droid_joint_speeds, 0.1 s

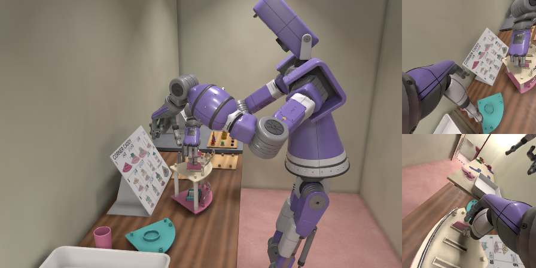R joints 56 14 -53 86 70 -74 -38, 425 75 994, 1 5 -100, 1 100 5, 15, tips 15 32 124, 23 62 125, 6 62 125, -10 41 64. L joints 61 62 -30 96 82 -81 -11, 477 317 1172, 1 0 -100, -82 57 0, 96, tips 15 12 123, 24 -105 124, 6 -106 125, -10 -41 66. Torso joints 540. Base. Camera 202 1408 1566, 14 -94 -32, -99 -14 -1

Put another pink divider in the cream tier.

[0.02, 0.19, 0.12, 0.37, -0.11, -0.07, 0.48, 0.84, 0.000, 0.000, 0.000, 0.000, 0.000, 0.000, 0.000, 0.000, 0.000, 0.000, 0.000, 0.000, 0.00, 0.00, 0.00, 0.00, 0.00, 0.00, 0.01, 0.00, 0.000, 0.000, 0.000, 0.000, 0.000, 0.000, 0.000, 0.000, 0.000, 0.000, 0.000, 0.000, 0.000, 0.000, 0.000, 0.00]
